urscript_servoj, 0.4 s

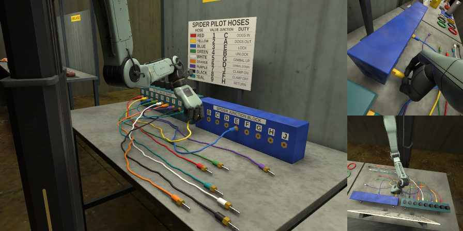R joints -48 3 92 -27 -97 117, 431 253 52, 9 26 -96, 38 -90 -21, 0, tips 23 48 128, 26 69 129, 8 52 82, -14 50 73. Torso joints 813. Base. Camera 69 -822 415, 24 93 -29, 97 -25 0
servoj([-0.8414, 0.0457, 1.6100, -0.4671, -1.6976, 2.0406])
rq_move(255)
set_thumb([0.023, 0.048, 0.128])
set_index([0.026, 0.069, 0.129])
set_middle([0.008, 0.052, 0.082])
set_ring([-0.014, 0.050, 0.073])
set_torso([0.813])
set_base([0.000, 0.000, 0.0000])

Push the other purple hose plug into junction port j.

servoj([-0.8414, 0.0446, 1.6336, -0.4644, -1.7197, 2.0252])
rq_move(230)
set_thumb([0.023, 0.035, 0.129])
set_index([0.024, 0.078, 0.131])
set_middle([0.008, 0.052, 0.088])
set_ring([-0.014, 0.048, 0.080])
